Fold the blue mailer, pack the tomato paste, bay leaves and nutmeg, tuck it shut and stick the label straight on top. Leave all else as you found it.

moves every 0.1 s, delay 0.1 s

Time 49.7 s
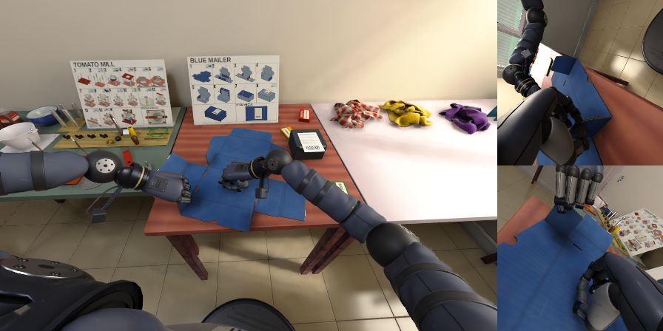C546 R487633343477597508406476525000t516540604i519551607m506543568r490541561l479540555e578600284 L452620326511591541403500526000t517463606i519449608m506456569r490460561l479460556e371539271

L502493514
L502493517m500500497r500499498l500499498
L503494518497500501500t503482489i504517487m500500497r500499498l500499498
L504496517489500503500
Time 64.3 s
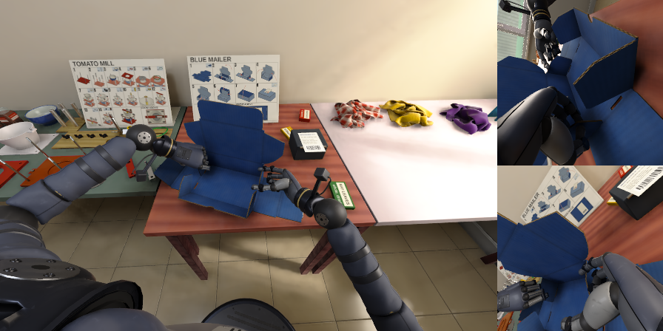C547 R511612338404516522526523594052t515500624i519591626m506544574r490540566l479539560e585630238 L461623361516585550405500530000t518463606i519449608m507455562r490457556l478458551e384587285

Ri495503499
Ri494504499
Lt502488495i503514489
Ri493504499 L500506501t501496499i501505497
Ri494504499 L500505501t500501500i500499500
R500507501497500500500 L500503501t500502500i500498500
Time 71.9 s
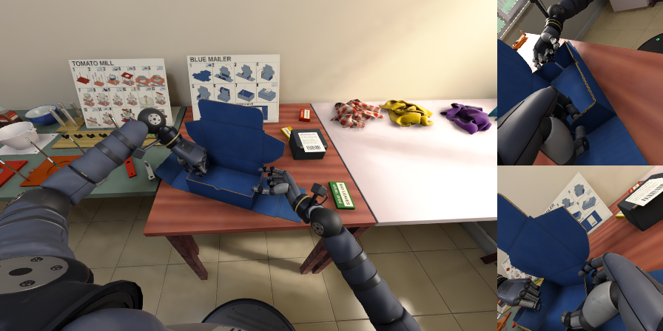C547 R511614338405516527528501596041t520509625i518586626m506544572r490540563l479539557e587630234 L458624352501600505405500530000t517464606i519450608m506455563r490458556l478459551e392588296

R496517503502503498500t496506498i498494499m500500497
R497516502500502498500m500500497r500500497l500500498
Rm500500497r500500497l500500498
Ri497496500m500500497l500500498
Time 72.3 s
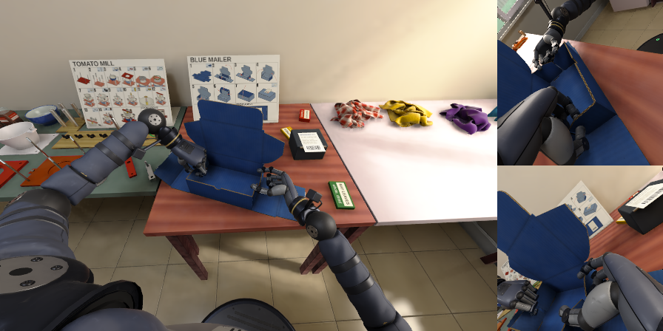C547 R511616340406516531531496595035t525513623i519582626m506544568r491540560l479539554e583632233 L458624352501600505405500530000t517464606i519450608m506455563r490458556l478459551e392589297

Rm500500497r499501498l500501498
Lt501489494i502511492
Rm500501498r500501499l500501499 L501499501t500497499i500503499
L501498501t500501500i500499500
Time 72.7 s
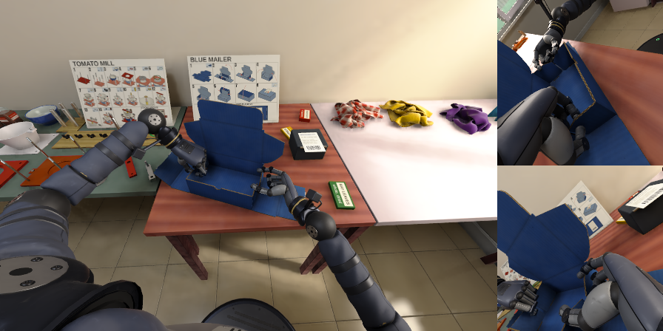C547 R511616340406516531531496595035t525513623i519582626m506544565r490541558l479540552e583632233 L458624352501600505405500530000t517464606i520450608m506455563r490458556l478459551e392588297

Rm500501498r500501499l500501499 L501497502t500503500i499497501
L500494502t500503499i499496500
L500488501t500505499i499493500m500500501r500500501l500500501
Rr500501499 L498481501500500499500t499512500i498484499m500501505r500500503l500500503
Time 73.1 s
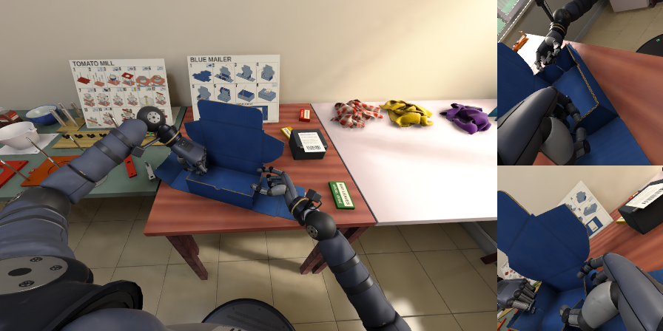C547 R510616340406516531531496595035t525513623i519582626m506545563r490542557l478541551e583632233 L458621352501600505405500530001t517467606i519447609m506455563r490458556l478459551e392588297

L492474501501499495500t500509499i498485499m500503506r500501503l500501503
L487471502503499491500t500505500m500501508r500502507l501502505
L482475502504499488500t501500500m500500506r500501505l501501503
L479481503504498486500t500499501m500499505r500500504l500500503
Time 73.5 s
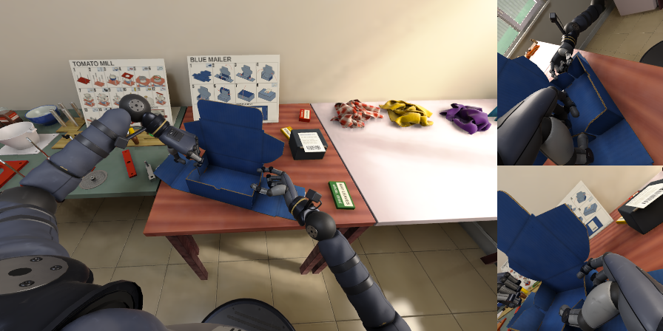C547 R510616340406516531531496595035t525513623i519582626m506545562r490542556l478541551e583632233 L454609352511599509405508530017t517477606i517431608m506458570r490460562l478460556e389584295

L479485504504498485500r500500502l500500502
L479486504505499485500r500500502
L479487504505499486500l501500501e485489480
L482489504504498488500r500500501l501500501
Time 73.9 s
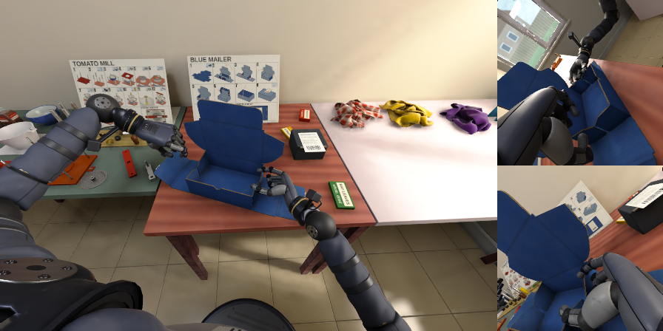C547 R510616340406516531531496595035t525513623i519582626m506545562r490542556l478541551e583632233 L446602353533593517408527529017t517476607i517431607m506457574r490460565l478460558e381580286

L491494503502499493500
hold
hold
hold
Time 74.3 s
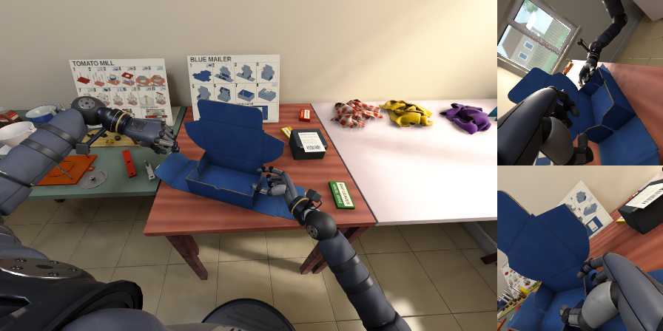C547 R510615340406516531531496595035t525513623i519582626m506545562r490542556l478541551e583632233 L443599353540589520410534528017t517476607i517431607m506457574r490460566l479460559e378577282

hold
hold
L500502502
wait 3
Lt500501502i500498504m500500502
Lt501508511i500489513m499498516
Lt501520517i502476517m498483537
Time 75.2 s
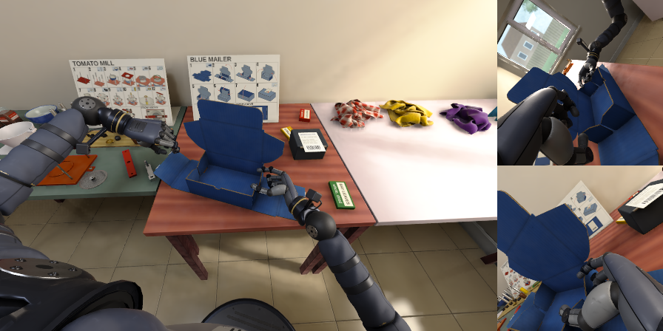C547 R510615340406516531531496595035t525513623i519582626m506545562r490542556l478541551e583632233 L443599353540589520410534528018t517476608i517429610m506457575r490460566l479460559e378577282

Lt501529515i506469512m499452547
Lt500527506i507477504m501442534
Lt498516500i505489499m502459513
Lt497508498i502497499m501477501
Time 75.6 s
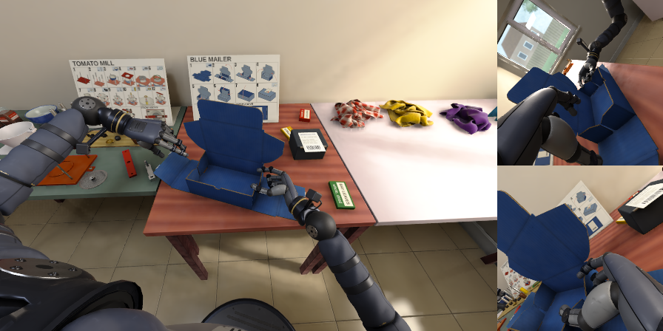C547 R510615340406516531531496595035t525513623i519582626m506545562r490542556l478541551e583632233 L443599353540589520410534528090t518507625i523396625m505407626r490460566l479460559e378577282

hold
hold
L495503503t500496501i500504501m500505500
L489504505t500489501i500512500m500512499
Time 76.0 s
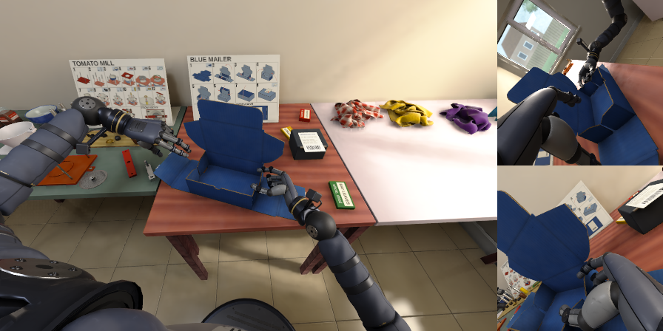C547 R510615340406516531531496595035t525513623i519582626m506545562r490542556l478541551e583632233 L442599353540589520410534529096t515512623i523396625m506394626r490460566l479460559e378577282

L487504505t500488501m500511500
L487504505t500488500m500512500
L487504505t500489500i500508499m500512500
L488505505t500488500i500513500m500512500
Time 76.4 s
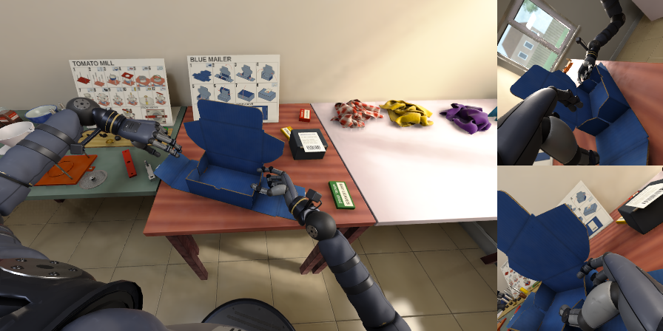C547 R510615340406516531531496595035t525513623i519582626m506545562r490542556l478541551e583632233 L437600355540589520410534528074t515497624i523409625m506409625r490460566l479460559e378577282

L488505506t500487500i500513500m500512500
L488504505t500489500i500512500m500512500
L488504505t500490500i500512500m500512500
L488504505t500491500i500505500m500505500
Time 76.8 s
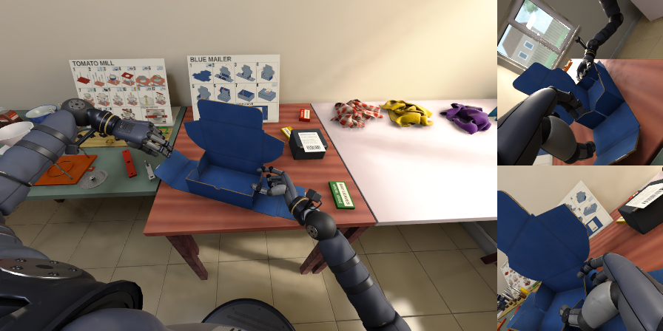C547 R510615340406516531531496595035t525513623i519582626m506545562r490542556l478541551e583632233 L431602356540589520410534528044t515483625i523425625m506424625r490460566l479460559e378578282

L488505505t500496500i500505500m500505500
L488505505t500497500
L488506505i500502500m500502500
L488507505t501488497i500505499m500505498r500500498l500500499
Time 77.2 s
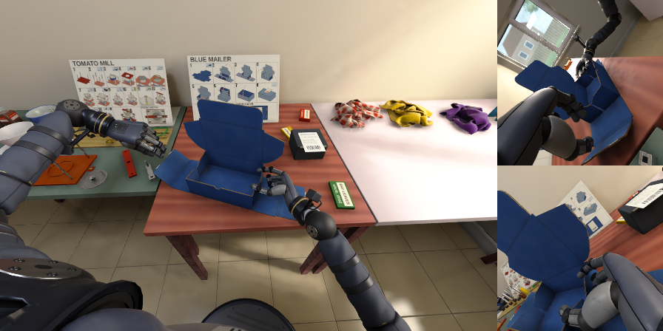C547 R510615340406516531531496595035t525513623i519582626m506545562r490542556l478541551e583632233 L426603358540589520410534528031t515477625i523431625m506431625r490460566l479460559e379578282

L489507505t500497500i500501500m500502500r501500500l500501501
L490508505500500499500t500491498i500505499m500505499r500500499l500500499
L492511504499500498500t499504501i500498501m500498501r500500501l500500501
L494513504e502502501
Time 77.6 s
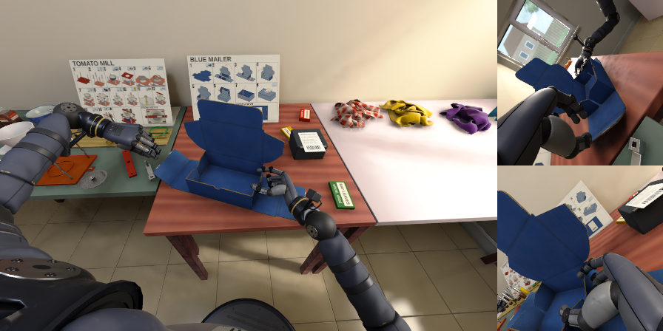C547 R510615340406516531531496595035t525513623i519582626m506545562r490542556l478541551e583632233 L421606359541589520411535528020t516469623i523435625m506435624r490460565l478461559e380579283

L496513503499500499500
L499513502499500498500
L501515501
L501515501499500499500t500501500
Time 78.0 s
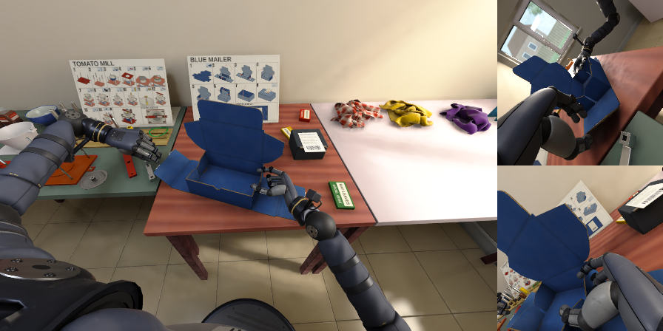C547 R510616340406516531531496595035t525513623i519582626m506545562r490542556l478541551e583632233 L420612359544588519412538528027t515474624i523432626m506432625r490460566l478461559e381581284

hold
L500503502
L500501502
hold
L501502501500500499500
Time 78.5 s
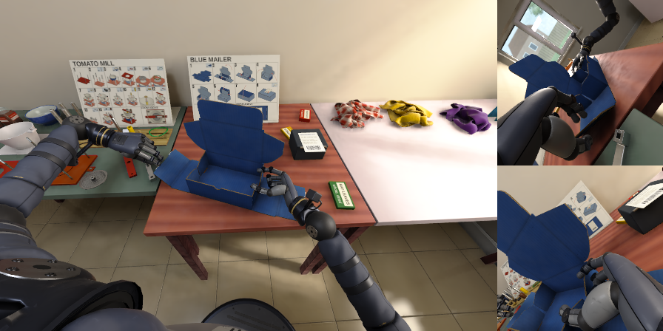C547 R510616340406516531531496595035t525513623i519582626m506545562r490542556l478541551e583632233 L420615359544588518412539528028t515475624i523432626m506432625r490460566l478461559e381583284

L504505501499500497500
L508510500498500495500
L510512499498500495500
L510512498499500497500
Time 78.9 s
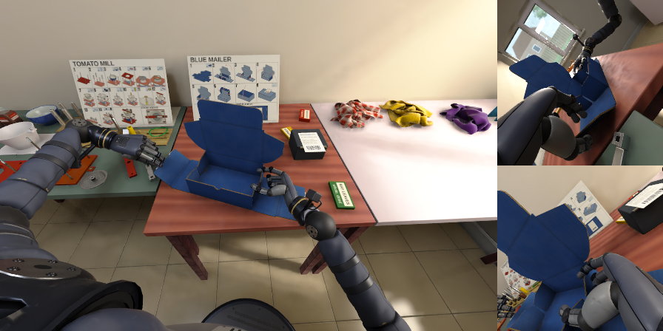C547 R510616340406516531531496595035t525513623i519582626m506545562r490542556l478541551e583632233 L422617359548586517414543527028t515475624i523432626m506432625r490460566l478461559e382585284

L509511498499500498500
L508510499499500498500
L505507501
L502503502500500499500
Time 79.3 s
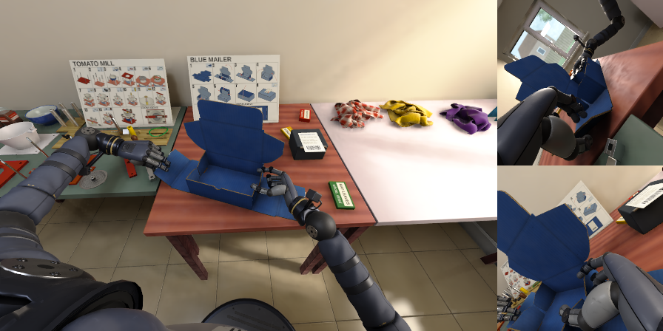C547 R510616340406516531531496595035t525513623i519582626m506545562r490542556l478541551e583632233 L426621357552584516416547527028t515475624i523432626m506432625r490460566l478461559e383589283

hold
L500501501
Lt500496500i500505499m500504500
Li500506499m500505500
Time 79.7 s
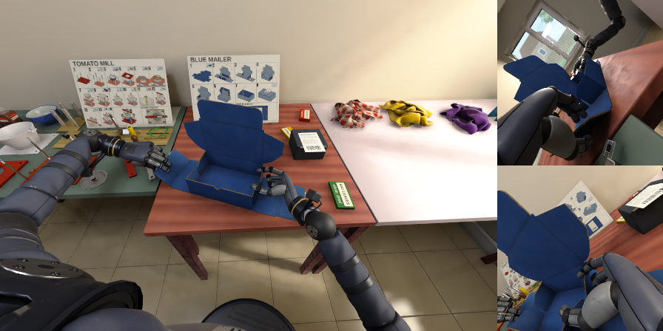C547 R510616340406516531531496595035t525513623i519582626m506545562r490542556l478541551e583632233 L427622357552584516416547527027t515474624i523432626m506432625r490460566l478461559e384589283

Lt500496500i500506500
Lt500496500i500504500m500505500
Li500504500m500505500
Lt500497500i500505500m500505500
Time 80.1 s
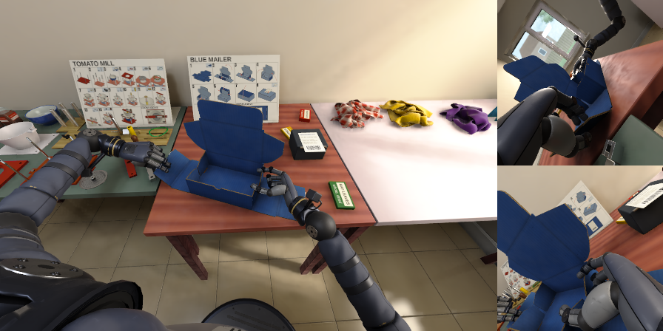C547 R510616340406516531531496595035t525513623i519582626m506545562r490542556l478541551e583632233 L427622357552584516416547527016t515469624i523439625m506438625r490460566l478461559e383589283

Lt500496500m500505500
Lt500496500i500505500m501505500
Lt500496500i500505500m501505500
Lt500496500i500505500m500505500
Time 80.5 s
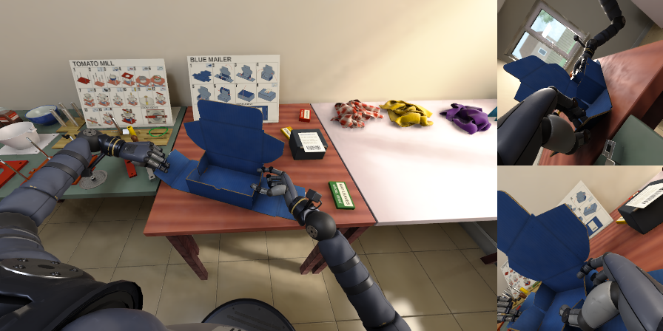C547 R510616340406516531531496595035t525513623i519582626m506545562r490542556l478541551e583632233 L427622357552584516416547527006t515465624i523444625m506444625r490460566l478461559e383589283

Lt500496500i500505500m500505500
Lt500497499i500502499m500502499
Lt501489496i498506497m499504497r500500498l501500498
Lt502481492i497509495m499507495r500500497
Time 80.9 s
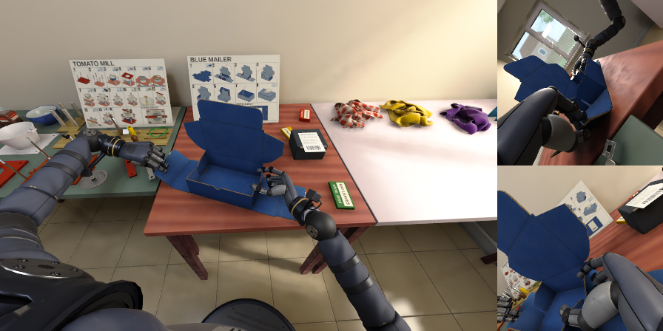C547 R510616340406516531531496595035t525513623i519582626m506545562r490542556l478541551e583632233 L427621357552584516416547527002t515464625i524447626m507448625r490460566l478461559e383589283

Lt502480491i497510495m499508495l501500497
Lt502481493i498511496m499509496r500500497
Li498511496r500500497l501500498
Ll501500498
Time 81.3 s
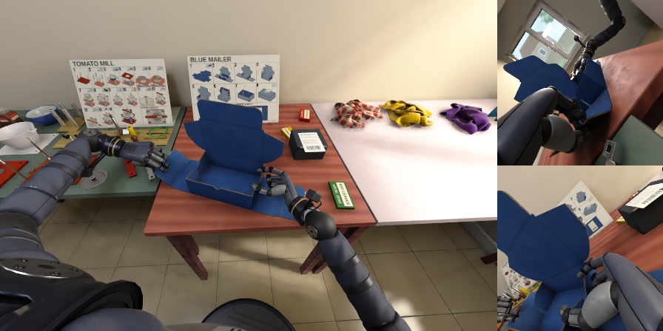C547 R510616340406516531531496595035t525513623i519582626m506545562r490542556l478541551e583632233 L427621357552584516416547527000t515462624i523447625m506448625r490460562l479461556e383589283

Lr500500497l500500498
L500500502
L503492501500500503500t502481492r500499497l500500498
L507483500501500505500
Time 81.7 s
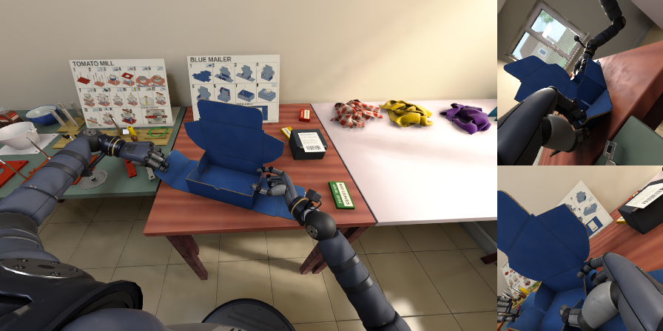C547 R510616340406516531531496595035t525513623i519582626m506545562r490542556l478541551e583632233 L427621357552584516416547527000t515462624i523447625m505449625r490460559l479461554e383589283

L511477498503499508500e487479493
L516474496504499512500r499499498l500499499
L521473494504500514500
L526474493505500515500
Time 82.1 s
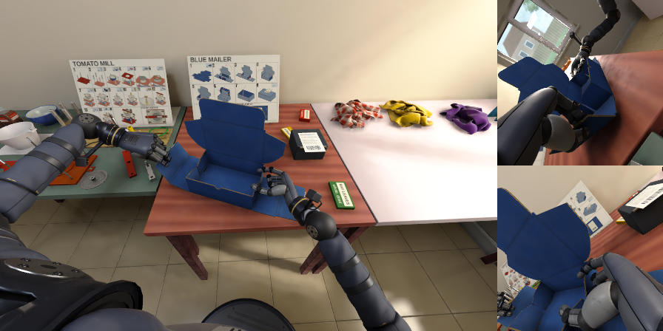C547 R511616340406516531531496595035t525513623i519582626m506545562r490542556l478541551e583632233 L432610355539590520410532528000t514461623i523448625m505448625r490459557l479460552e379581281

L531477492505500517500m500510494r500498499l500499499
L535482491505500518500
L538488490505500517500
L540493489505500516500t503484494
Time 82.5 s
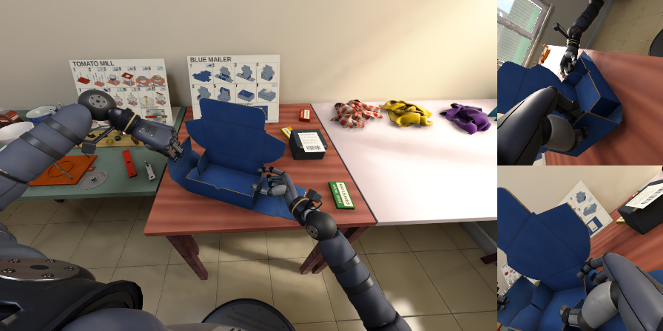C547 R511616340406516531531496595035t525513623i519582626m506545562r490542556l478541551e583632233 L446601351514595528405505530000t514460623i523448625m505447626r490457556l478459551e377573283

L540498489505500515500
L536502491504500512500
L522502495502500507500
hold
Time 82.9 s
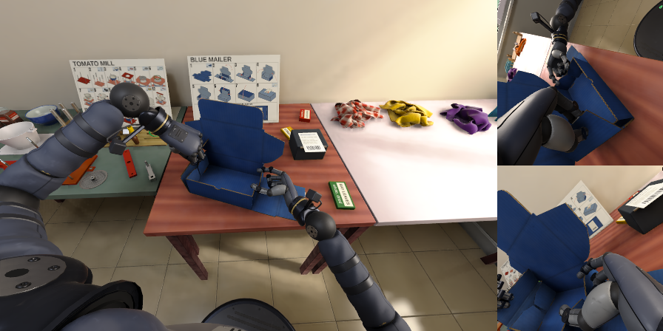C547 R510616340406516531531496595035t525513623i519582626m506545562r490542556l478541551e583632233 L461600346494593535406483530000t514460623i523448625m505446626r490457556l478459551e385578293

Lm500513493
hold
L499501502t503488496i499507497m500510495
L493497504499500497500t501496499i500502499m499503498
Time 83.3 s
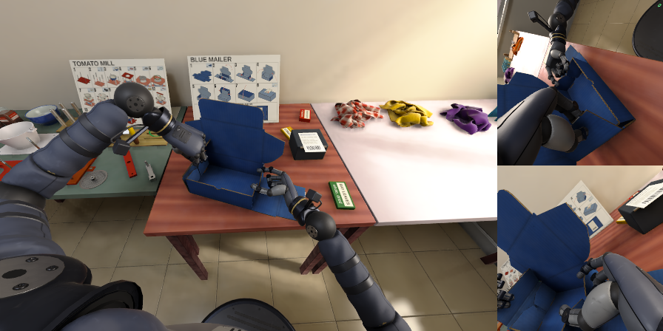C547 R510616340406516531531496595035t525514623i519582626m506545562r490542556l478541551e583632233 L461600346493593535406481529000t514460623i523448625m506447626r490457556l478459551e387579295

L485493507498500494500t500501500i500499500m499499500
L477491509496500490500t499502500i500498500m499498500
L471490511494500485500t499503500i500497500m499497500
L465490513494500483500t500504500i500496500m499496500
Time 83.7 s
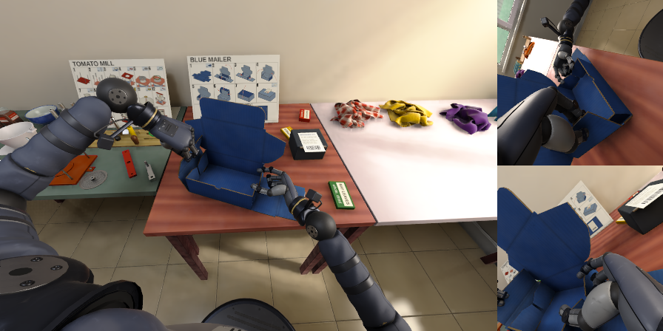C547 R510616340406516531531496595035t525514623i519582626m506545562r490542556l478541551e583632233 L454597348504595531405494530002t514463624i524446625m505445626r490457556l478459551e382576291

L462491515494500484500t501513500i499486500m500487499r500502504l500501501
L466497516490501489500t501520501i500483500m501480499r500501503l501502505
L472504518486502494500t501519501i500480500m501482499r500502507l500501504
L475508519483503497500i500486500m501488500r500500504l501501503
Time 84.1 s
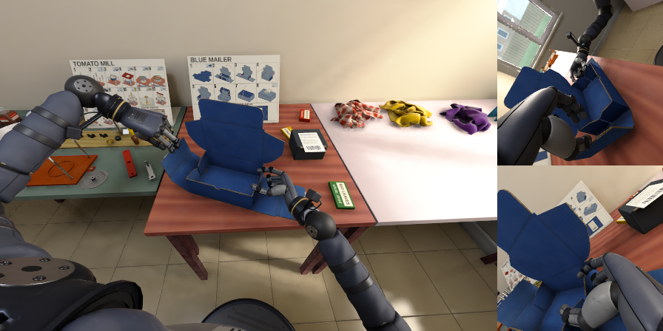C546 R510616340406516531531496595034t525514623i519582626m506545562r490542556l478541551e583632233 L439594354524595519406518530033t514478624i523431625m505429625r490458559l478460554e379574286

L475509518483504498500r500500504l500500502
L477508516485504498500r500500502
L481507514487503499500r500500502l500500502e518496525
L489505509492502500500r500500502
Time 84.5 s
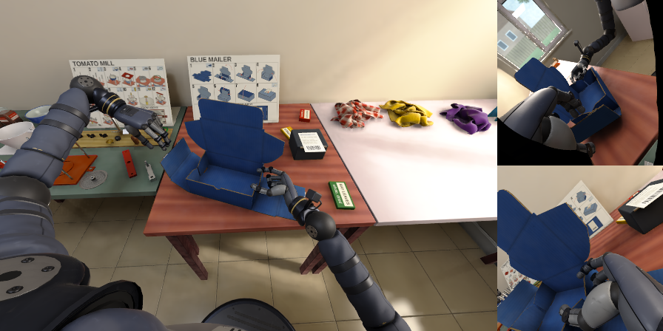C547 R510616340406516531531496595035t525514623i519582626m506545562r490542556l478541551e583632233 L429597360530595496409530529050t514486625i523421625m506421625r490459564l478461557e388578297

Lr500500502l501500502
Lr500501501
Lr500501501
L500502502l500500501
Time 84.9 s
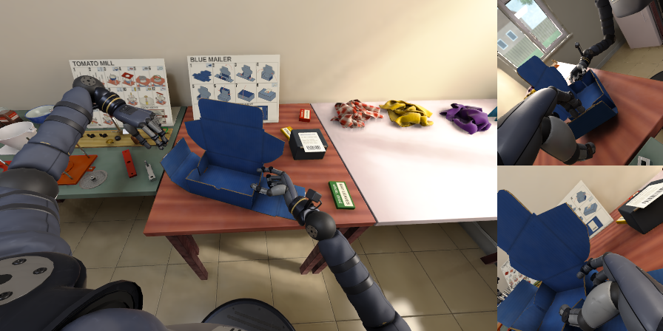C547 R510615340406516531531496595035t525514623i519582626m506545562r490542556l478541551e583632233 L427597361530595491409531529050t515486625i523421625m506421625r490459566l479461559e391577301

L498511504499500498500
L497521505498500496500
L500527504498500496500
L504529502498500496500
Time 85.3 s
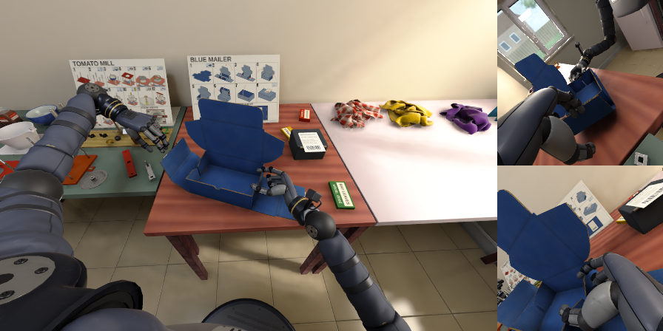C547 R510615340406516531531496595035t525514623i519582626m506545562r490542556l478541551e583632233 L426603361533594489411535528050t515486625i523421625m506421625r490460566l478461560e392579301

L506527500499500496500
L508522499499500495500
L513509497497500491500
L520498495495500486500
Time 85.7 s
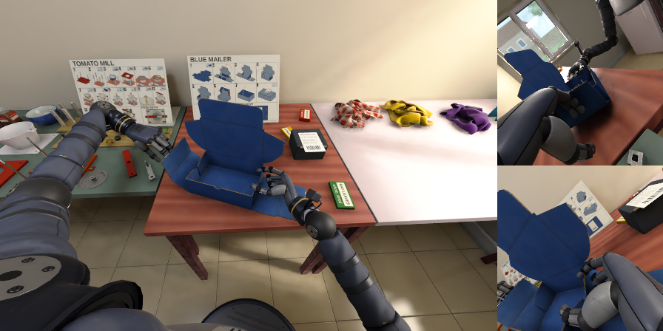C547 R510615340406516531531496595035t525514623i519582626m506545562r490542556l478541551e583632233 L430613360541590487414543527050t515486625i523421625m506421625r490460566l478461560e393584301

L528494493494500483500
L533495491494500483500
L534500491495500485500e504516492
L533505491496500489500e503515492
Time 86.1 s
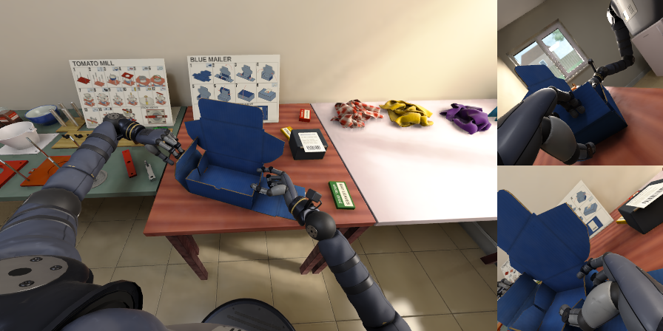C547 R510616340406516531531496595035t525514623i519582626m506545562r490542556l478541551e583632233 L443610356561577481427564523050t515486625i523421625m506421625r490460566l478461560e396591299

L532506492499500496500i501500500e501511493
L530504492501500504500
L524503493503500510500
L519504495505500514500
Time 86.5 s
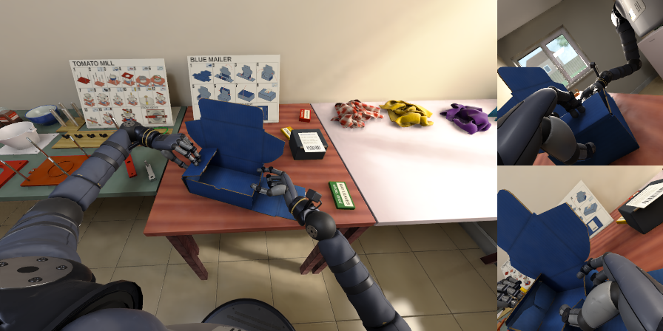C547 R510616340406516531531496595035t525514623i519582626m506545562r490542556l478541551e583632233 L456611352562575480428566523050t515486625i524421625m506421625r490460566l478461560e396595295

L514503498505500516500
L510502499505500516500m501499500
L508502500505500516500t501498500
L507502500504500515500
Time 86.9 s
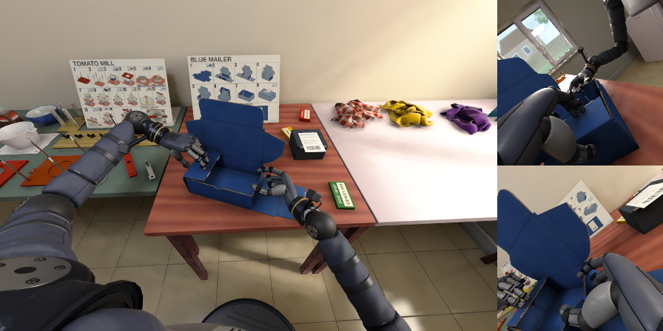C547 R510616340406516531531496595035t525514623i519582626m506545562r490542556l478541551e583632233 L461612351543590487415544528053t515489625i524421625m506421625r490460566l478461560e394592296

L505501500502500509500t501492499i499503500m500503500r500500499l500500499
Lt500490499i499504500m499504500r500500497l501500498
L501501502500500500500t500488499l501500497
Lt501487499i500503499m499504499r500500497
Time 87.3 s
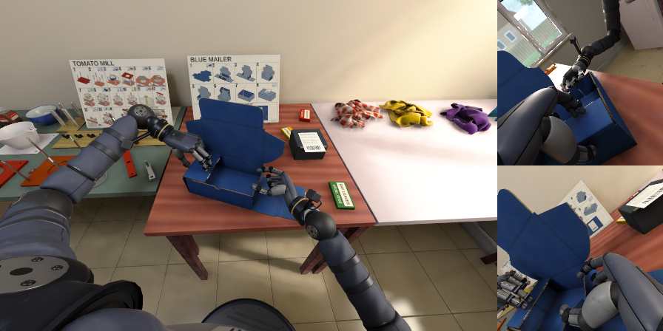C547 R510616340406516531531496595035t525514623i519582626m506545562r490542556l478541551e583632233 L462612350532594490410534529053t515490624i523424625m506422625r490460564l479461558e393589297

Lt501486499m500504499r500500497l500500498
Li500502500r500500497l500500498
R499511501t491502500i498497500m500500501 L502502501502500501500t501484499i500503500m500504500r500500497l500500498
R498506502t489498501i498501500m500499504r499500503l500499501 L504506501509501504500t501483498m500504499r500499498l500499498
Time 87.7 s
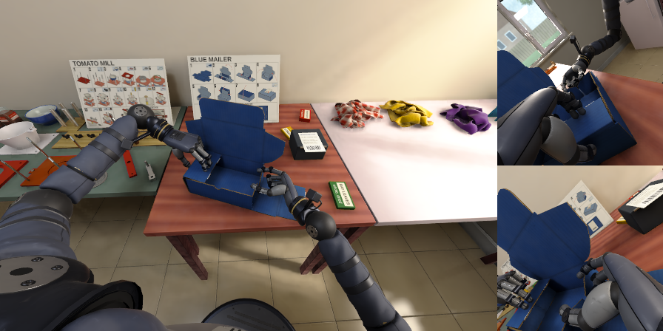C547 R511616340406516531531496595035t525514623i519582626m506545562r490542556l478541551e584632233 L462612350532594490410533529049t515489624i523425625m506424624r490460561l479461555e393589297

R497503502t490491502i498507500m500499506r500499504l501498506 L504510500515501507500t501483498i500503499m500504499
R497502501t491488501i498510499m500498508r500498508l500498505 L503512499517499508500t500483498i499507499m500506499
Rt491489500i498509499m500499508r500499504 L500513498517498508500t499494500i499506500m500502501r500499501l500500501
R499504501t490491499i497506499m500500506l500500502 L499513498515498508500i499506500m500501501
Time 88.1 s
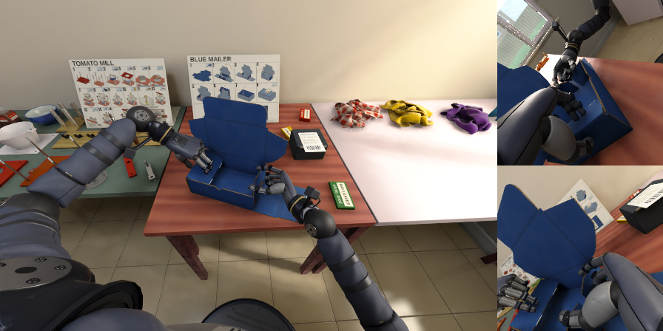C547 R509614340406517531531497595046t522506625i519591626m506543570r490541562l478539556e582632233 L462616351521597512407516533033t515477623i523428625m506430624r490459559l478460554e389587293

Rt489493499i496503499r500500502 L499511499512498507500t501495500i500507499m500503500
Rt488495499i496500500l501500502 L499509501507498505500t502492499m500505499
Rt488496499i496498500 L497508501503498504500t502491499i500503500m500505499
R500507500t486497499i495497500r500500502l500500502 L497507502501499503500t501491498i500504500m500504499
